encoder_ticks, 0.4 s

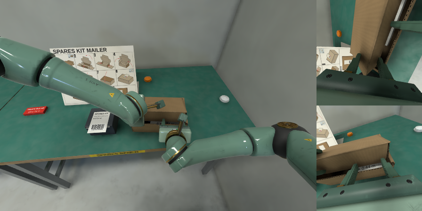R joints 67 23 -102 117 32 -118 141, 489 -62 887, 89 -3 -46, -3 -100 0, 66. L joints 112 17 -127 114 68 -74 45, 518 74 920, 61 -1 -80, -80 1 -61, 48. Torso joints 315. Base. Head 0 47. Camera 154 0 1350, 68 0 -73, 0 -100 0
2812,2315,892,3374,2416,705,3651,66,3325,2244,602,3340,2825,1203,2555,48,315,0,0,2048,2049,2582

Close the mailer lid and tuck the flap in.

2819,2346,950,3452,2539,658,3632,66,3345,2252,629,3263,3070,1287,2314,48,315,0,0,2048,2049,2583
